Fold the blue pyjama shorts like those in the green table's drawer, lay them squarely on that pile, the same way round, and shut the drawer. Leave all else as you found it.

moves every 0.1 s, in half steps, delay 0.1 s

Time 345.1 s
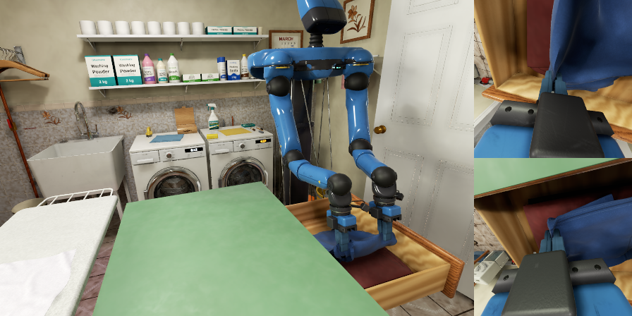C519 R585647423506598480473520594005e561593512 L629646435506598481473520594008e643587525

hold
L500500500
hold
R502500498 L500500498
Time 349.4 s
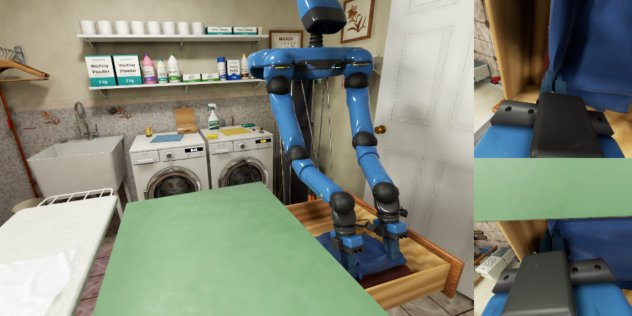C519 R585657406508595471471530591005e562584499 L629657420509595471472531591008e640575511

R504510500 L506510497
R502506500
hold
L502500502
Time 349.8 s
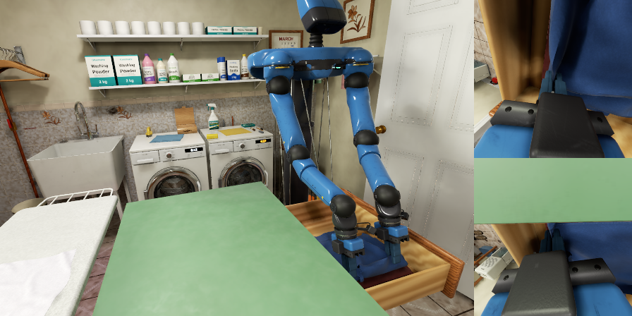C519 R586659405508595471471530591005e563584498 L630659420509595471472531591008e640573510

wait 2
R500500500
hold
R500500500500502500508
L502500500
R500500498498500500510 L502500498498500498504
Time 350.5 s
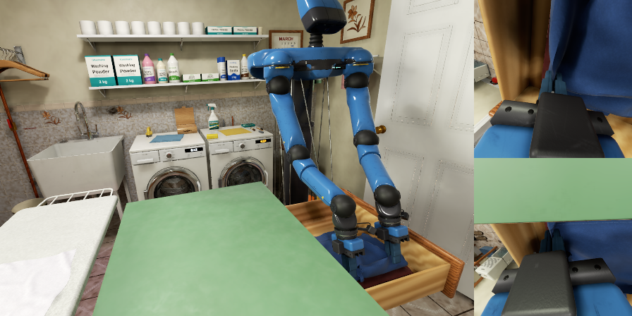C519 R586659406508595471472530591005e563584498 L630659420509595471472531591008e640573510

R502500496498500498506 L504500496
R502498496498500498514 L504500496500500500511
R501498494 L504498496500500500500
R501498494498500500521 L501498494498500498508
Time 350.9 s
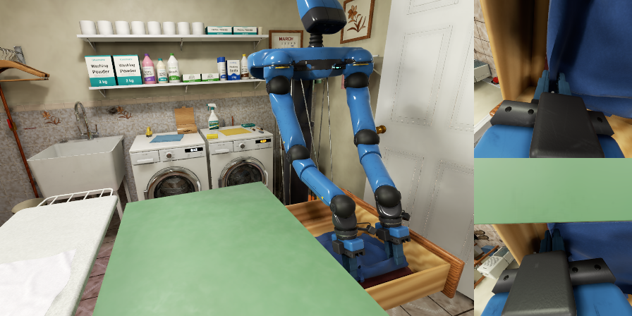C519 R586659405509595470473531591005e563584498 L631659419509595470473532591019e640572509

R501498494 L501498494
R502500496498500498516 L501496494498500500503
R502498498 L502498496
R502498500
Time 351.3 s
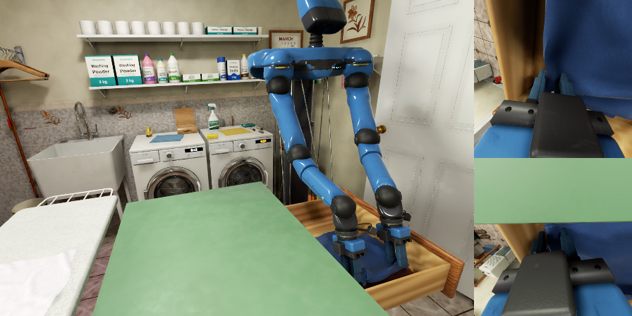C519 R586659404510595469473533591031e563583497 L631659418510594468473533590030e640571508

L500498498
hold
hold
hold
R502496496498500500500 L502494496
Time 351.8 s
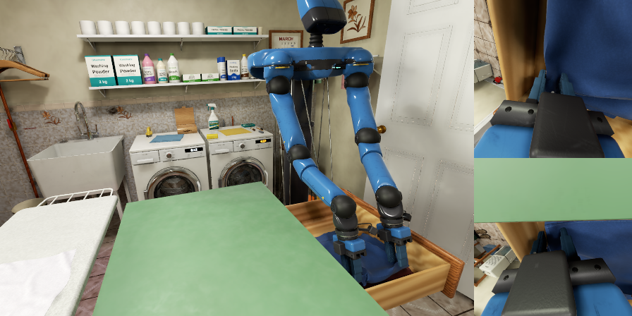C519 R587658403510594469473533590031e563583497 L631659417510594469473533590030e640570507

R503490492 L503490492498500500500
R505484487498500500500 L503484488496500498500
R505478487496500498500 L505480487
R503476492496500498500 L503476490498500500500
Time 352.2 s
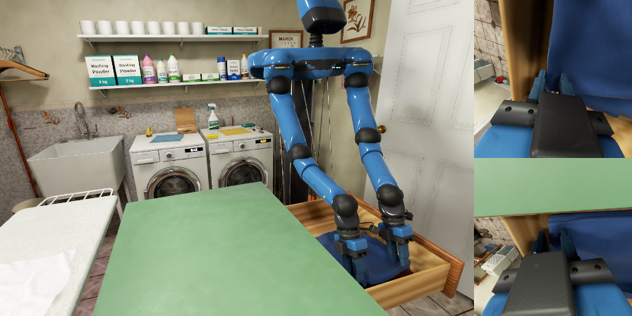C519 R588655401510594467473535590031e563583496 L632656415510594467473535590030e640570507

R502476498 L502474496498500500500
R502476500 L500476500
R502474502 L500474502
R502474504 L500474502
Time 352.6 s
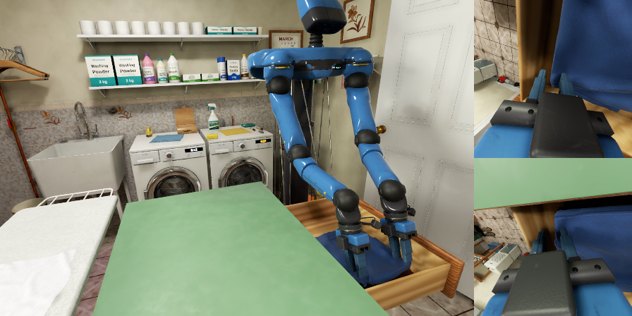C519 R588650401510593466473536589031e563583498 L632650414510593466473536589030e641573510

R502474504 L500476504
R502474504 L500472504
R503474506 L501474506
R503478508 L501480508
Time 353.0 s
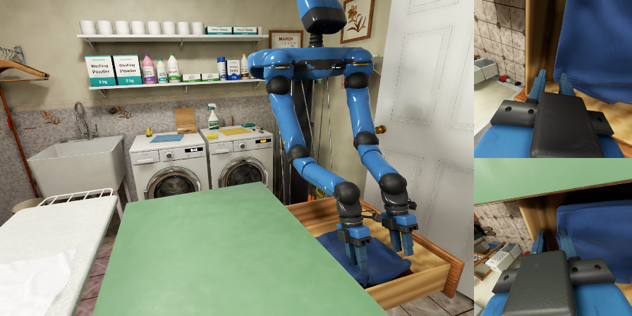C519 R588645401510593466473536589031e563584499 L633645415510593466473535589030e642576512

R501484506 L501484506
R500492504 L500492502
hold
L500498500
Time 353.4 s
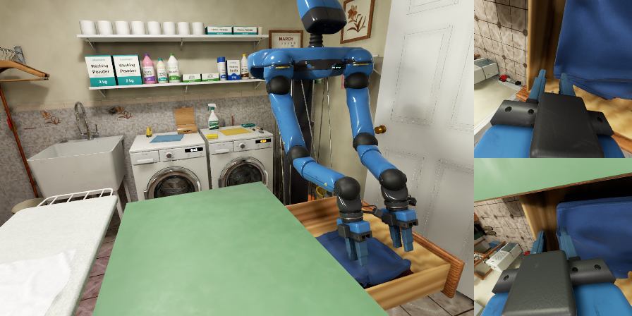C519 R589642403510593466473536589031e563585500 L633642416510594466473535589030e642578514

hold
hold
R499482508 L499484508
R498464516 L498466518500500500503
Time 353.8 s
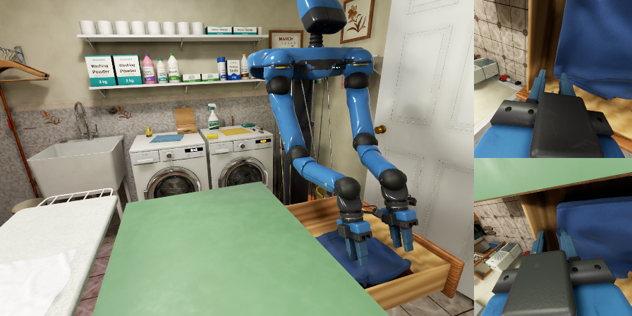C519 R589641403510593466473536589031e563586501 L633641416510594466473535589030e642579515

R495448529 L499450530
R494438539500500500503 L500440540
R494438545502500502500 L498436546
R493442547 L499440548502500500504
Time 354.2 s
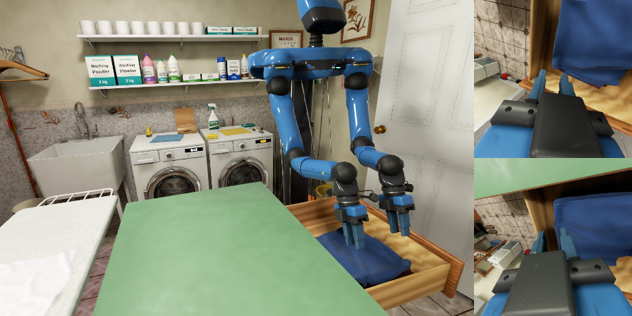C519 R588628411510593466473535589034e562590506 L632628425510593466473536589030e643585522

R493446549 L499448550
R493450553504500500500 L499452554504500502505
R491454557 L500456560
R492458561504500502500 L500458564504500500503
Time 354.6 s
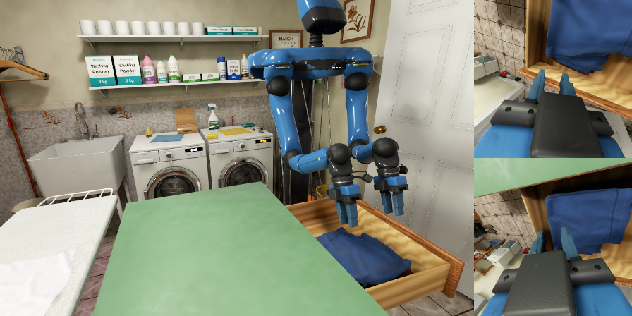C519 R586616422510594467473534590034e560594512 L632617437509594467473534590035e643590529

R490462565504500502503 L501460568504500500500
R490466565504500502500 L501464568
R493474555 L500476558504500502500
R494484541 L500484542
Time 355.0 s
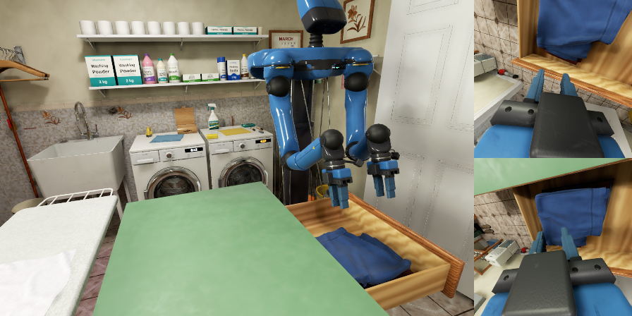C519 R584610435509595469473532591036e560596517 L632610450509595469473533590035e644593535

R496494520 L500492522
hold
hold
hold
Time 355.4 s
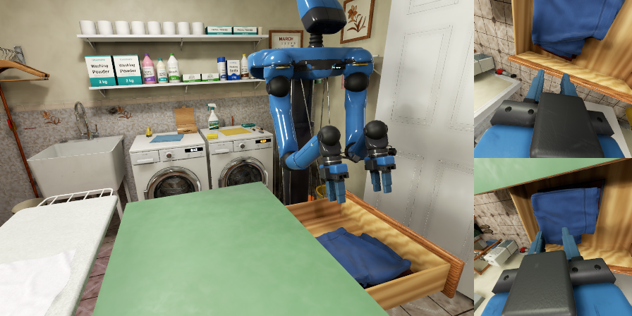C519 R583608439509595470473532591037e559597520 L632608454509595470473531591035e644595537

R500498502
R500498502
hold
hold
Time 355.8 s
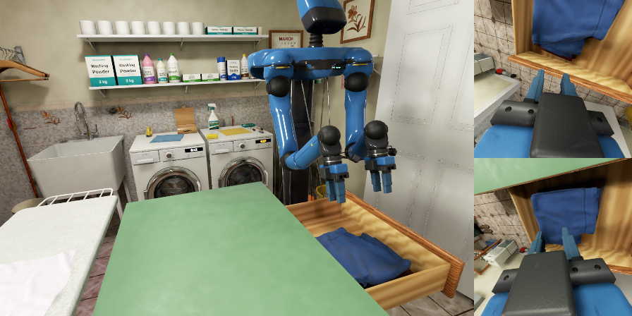C519 R583608439509595470473532591037e559597520 L632608454509595470473531591035e644595537

R496496498 L510504503500496504500
R488492499496500498500 L521508506501490510500
R482488500494502499500 L531512511502486516500
R478488500492504499500 L540514514500482520500
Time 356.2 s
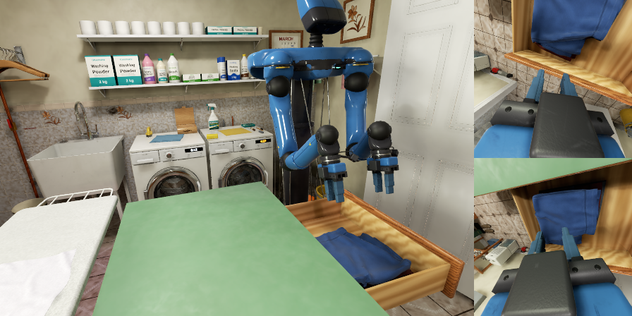C519 R581607438509594467474534590037e558598521 L636610455504596471465528589035e647596539

R476486498490504499500 L540516514500480522500
R474486499492502497500 L537516512502480522500
R474486499492502497500 L537516512502480524500
R474486499492504499500 L535516513502482524500
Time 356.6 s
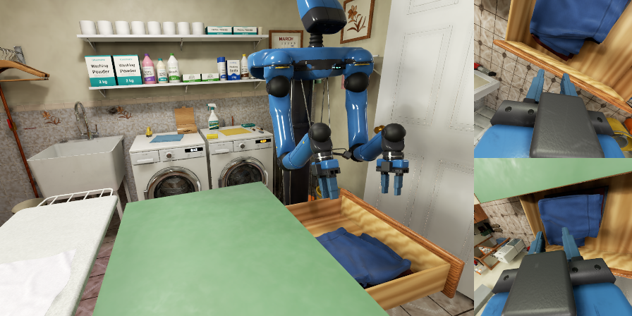C519 R575604438510591461476541588037e556599523 L645614458491595472447520582035e653598544

R476486498492504499500 L531516513504484524500
R476486500490502499500 L531516511504484524500
R476486500490502499500 L529518511504484524500
R476486498492502499500 L527516513506484523500
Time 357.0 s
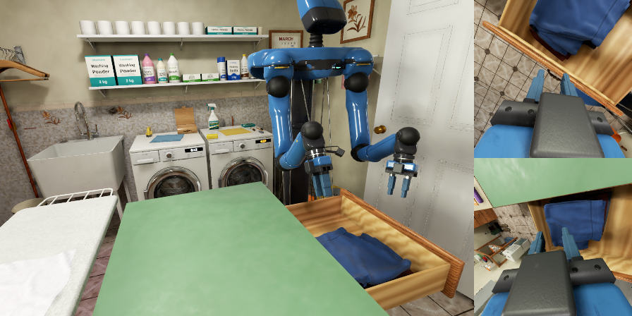C519 R570601438510588454479547585037e554600526 L652618461477593473435506575035e658600547

R476488498492504499500 L527516511506484523500
R478488498492504497500 L525516512506484525500
R478486498492502497500 L523516512508486525500
R478486498492502499500 L521514510508486525500
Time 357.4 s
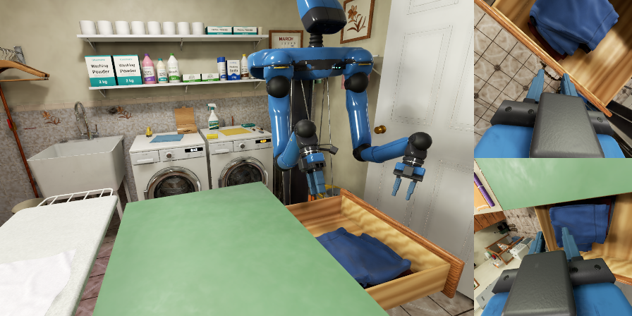C519 R565598438511585449481552583037e552600527 L657621463464590474427491568035e660600549

R478488500492502499500 L519514510510486523500
R478488500494502499500 L517516510510486523500
R480488500494504499500 L517514510510486523500
R480488498492504499500 L517514510512486523500
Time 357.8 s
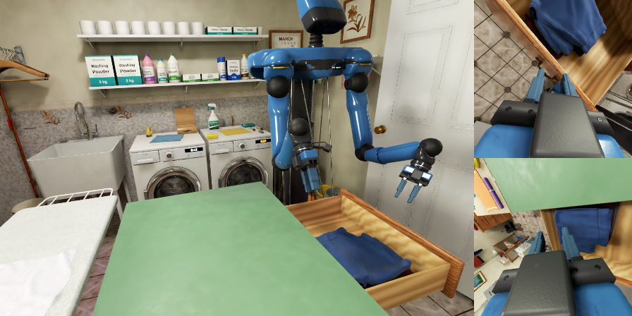C519 R560595437511582444484558580037e550601529 L661625466449583476424470557035e664600551

R480488498492502499500 L515514509512488525500
R480488500492502499500 L515514509512488525500
R480488500494502499500 L513514509514488523500
R480488500494502499500 L511512509514486523500
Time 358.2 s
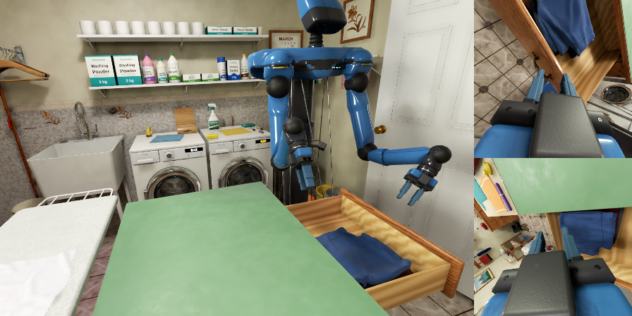C519 R556593437511579439486562577037e549602531 L665628467438575478426452547035e667600551

R480490498494502499500 L511512509514486521500
R482490500494502499500 L511514509514488521500
R482488500492502499500 L511512507514488523500
R482488500492502499500 L509512507516488523500
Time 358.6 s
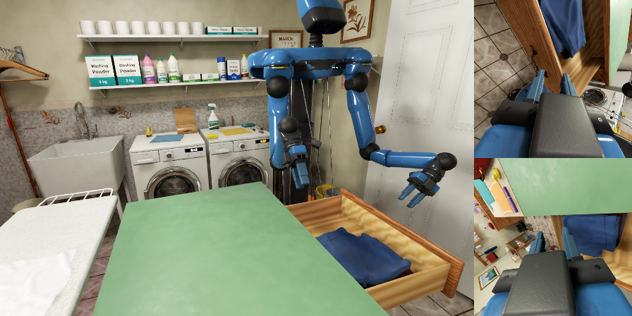C519 R551590437511575435487566574037e548602532 L667631469428566480431435533035e669599550

R482490500494504499500 L509512509516486521500
R482490500496502498500 L507512507516486521500
R482490500 L507514507516486521500
R482490500 L507514505516486521500
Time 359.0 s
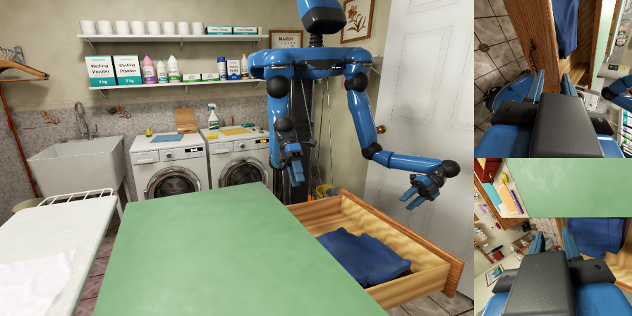C519 R547588437511572432489569572037e547602533 L669634471419555479442420515035e672599550

R482490500 L507512505516486521500
R482490500 L507512505516488521500
R484492502 L507512505516488521500
R484492502 L507512505516486519500
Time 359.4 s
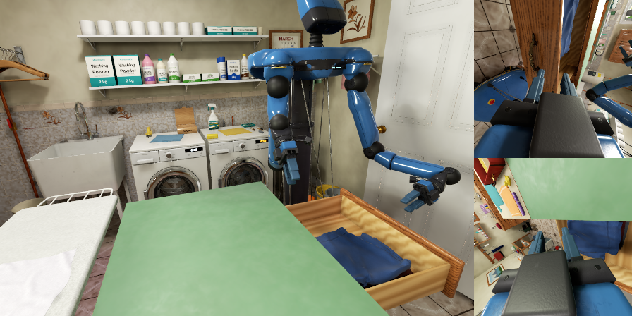C519 R543586437511572432489569572037e545602531 L670637472413543477455411499035e675598549

R486492499 L503510506513488515500
R490494501 L500508504511492511500
L500504502
hold
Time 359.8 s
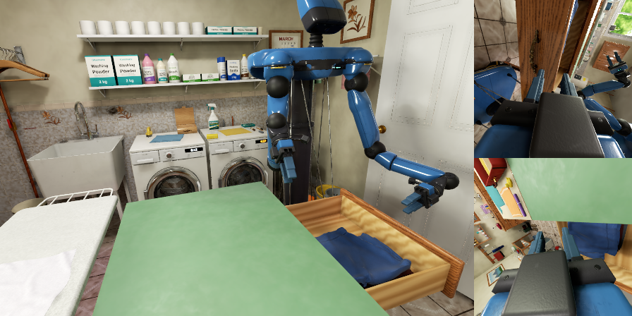C519 R541585437511572432489569572037e544601530 L671639473411538474464407489035e676598550

L500500500500500500500
hold
R500500500
R500510500e500510502 L500508500e500510500
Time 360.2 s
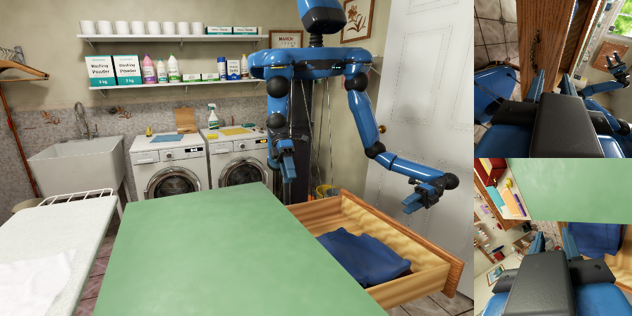C519 R541585437511572432489569572037e544601530 L671639473411538474464407489035e676598550

R500526500e500526502 L500524500e500526500
R500540500e500538504 L500540500e502538500
R500546498e501542508 L500548500e502540498
R500546500e501542508 L500546500e502538498
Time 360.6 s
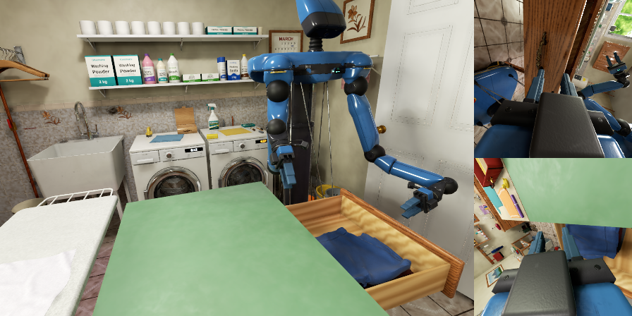C519 R541592437511572432489569572037e545606530 L671645473411538474464407489035e676602549

R498540500e500540504 L500540500e502538498
R498536500e500538502 L500538500e500538500
R500528500e499536494 L500528500e500538502
R500514502e499526490 L500514500e498530502
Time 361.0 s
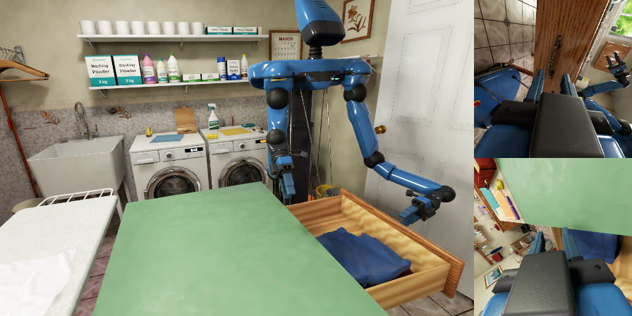C519 R541602437511572432489569572037e545617531 L671655473411538474464407489035e676613549

hold
R500498500 L500498502
hold
hold
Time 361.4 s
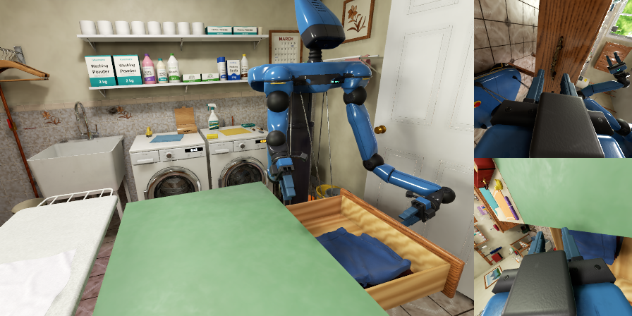C519 R541602437511572432489569572037e544618530 L671655473411538474464407490035e676615550

L492504499
L483508496
L475512492
L469514491
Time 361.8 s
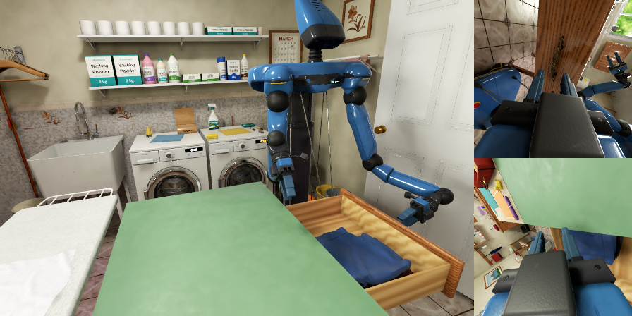C519 R541602437511572432489569572037e544618530 L668657472411538474464407489035e674615550

L465514491
L465514491500500502500
L465514489
L467514489
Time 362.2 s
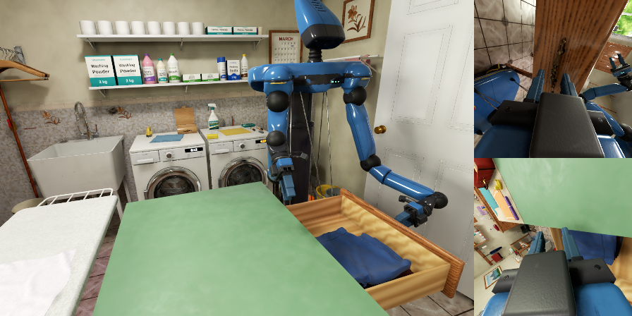C519 R541602437511572432489569572037e544618530 L660660470411537475464407489035e672616550

L473510493
L480508496
hold
hold
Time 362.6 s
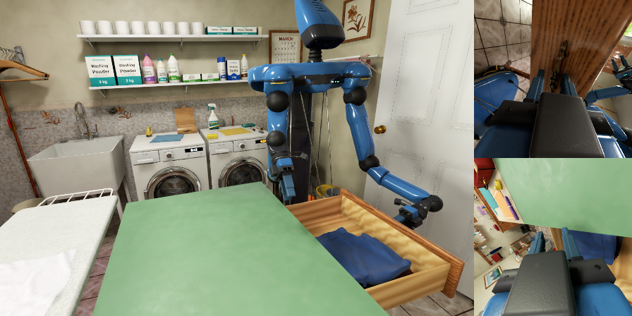C519 R541602437511572432489569572037e544618530 L655662469411537475464407489035e670616550

hold
L500500502500500500495
hold
hold
L500498500500500500495
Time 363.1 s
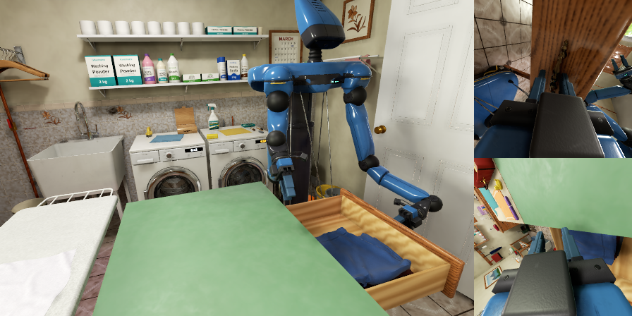C519 R541602437511572432489569572037e544618530 L655662469411537474464407489030e670616550

hold
L500500500500500500495
hold
L500500500500500500495
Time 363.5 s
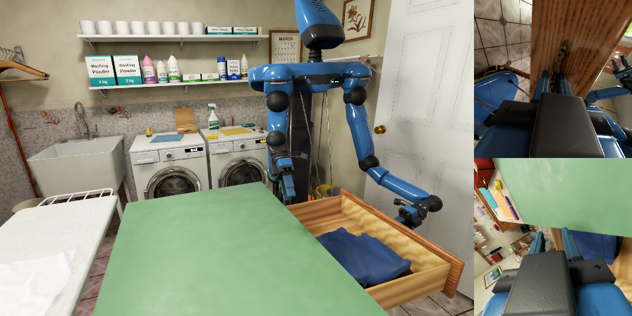C519 R541602437511572432489569572037e544618530 L655662469411537474464407489020e670616550

hold
L500500500500500500495
hold
L502504500500500500497
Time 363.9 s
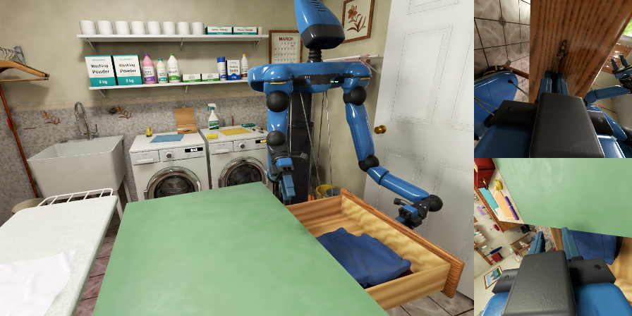C519 R541602437511572432489569572037e544618530 L655662469411537474465407490011e670616550

hold
L502504500500500498497
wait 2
L496504498
L483504496
L467504491
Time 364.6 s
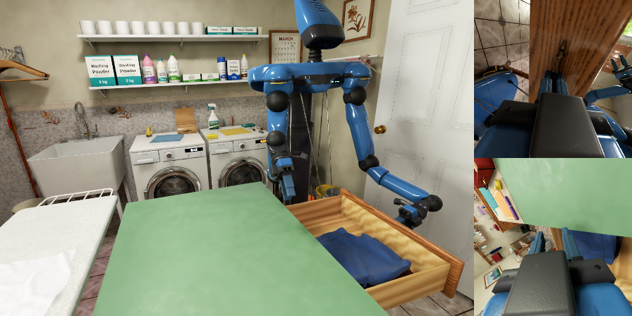C519 R541602437511572432489569572037e544618530 L655662469411537474465407490011e670616550

L452506487
L444506483
L442506484
L444506483
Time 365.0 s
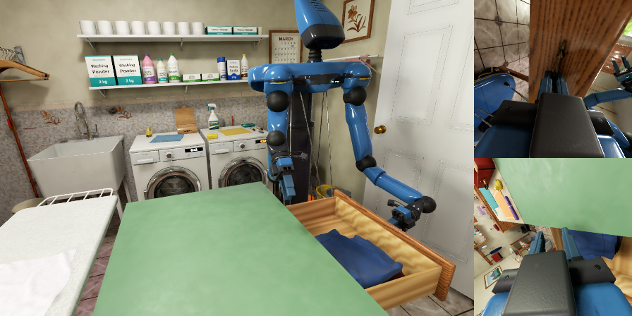C519 R541602437511572432489569572037e544618530 L643662465411537474465407490011e666617550

L444506483
L444506483
L442506484500500500500
L442504484
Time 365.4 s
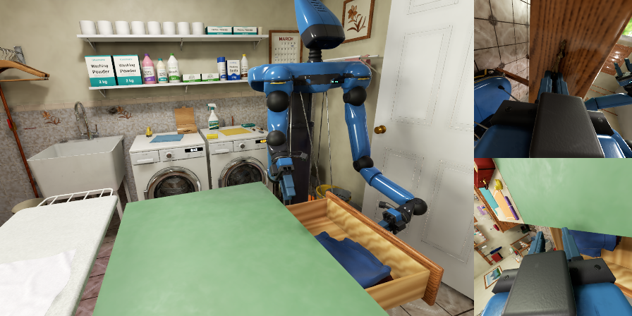C519 R541602437511572432489569572037e544618530 L631662462411536474465407490011e662617550

L442504484
L444504483
L444504483
L444504483
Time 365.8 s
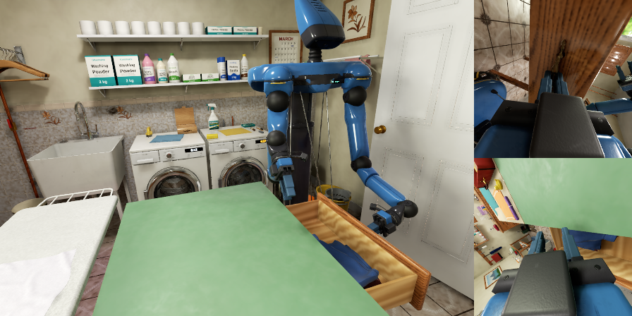C519 R541602437511572432489569572037e544618530 L619662458410536474465407490011e659617549

L444504483
L444504483
L444504483
L444504483
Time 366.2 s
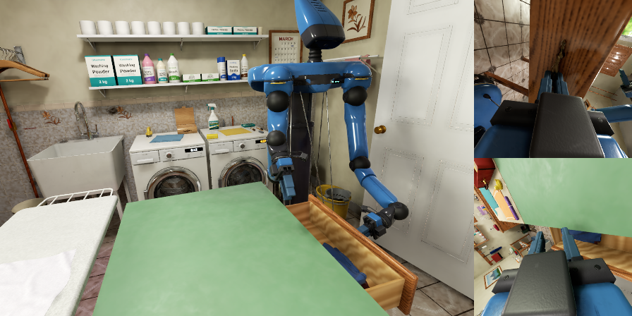C519 R541602437511572432489569572037e544618530 L607662455410536474465407490011e656616546

L444504483
L444504483
L444504483
L444504483
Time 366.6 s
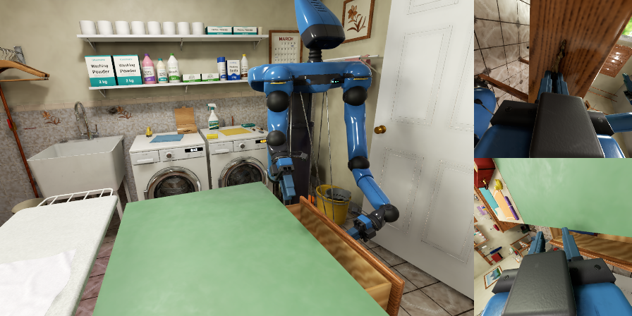C519 R541602437511572432489569572037e544618530 L595662452410536474465407490011e652614542

L444504483
L444504483
L444504483
L444504483
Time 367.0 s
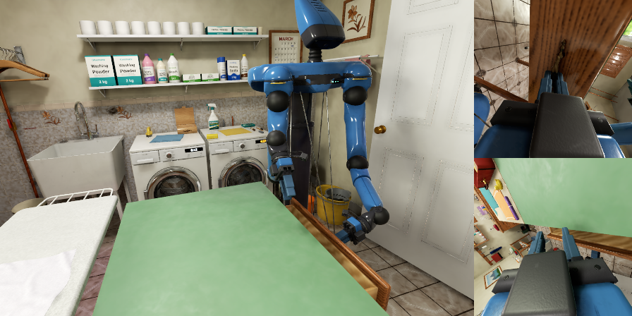C519 R541602437511572432489569572037e544618530 L583662448410536474465407490011e648612537

L444504483
L444504483
L444504483
L450504485
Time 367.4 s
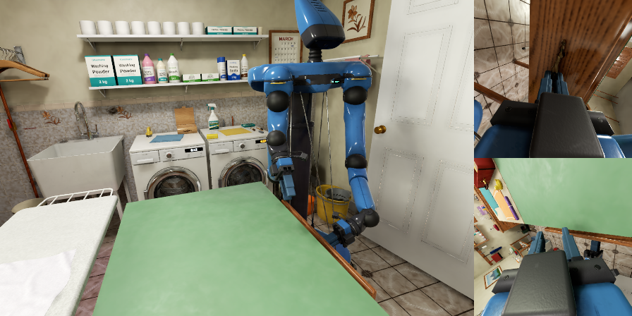C519 R541602437511572432489569572037e544618530 L571662445410536474465407490011e642607530

L463504488
L477504492
L490504497
hold
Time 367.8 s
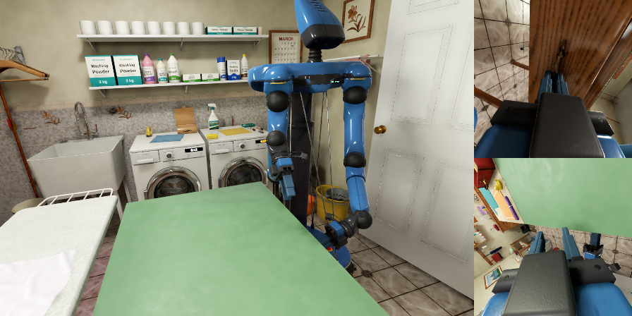C519 R541602437511572432489569572037e544618530 L566662443410536474465407490011e639605527

hold
L498504498
L496504498
L494504497
L490504497
